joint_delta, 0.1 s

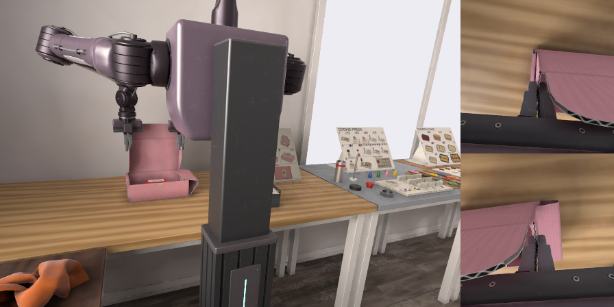R joints 101 5 -113 78 -70 11 -14, 522 10 995, 6 0 -100, -3 -100 0, 2. L joints 103 44 -114 95 -71 5 -39, 524 232 998, 7 0 -100, 1 -100 1, 2. Torso joints 815. Base. Camera -650 268 1261, 89 -39 -23, -38 -92 6

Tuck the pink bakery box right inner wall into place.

R508499484481507538396498 L504488488466497534390498 B500500500
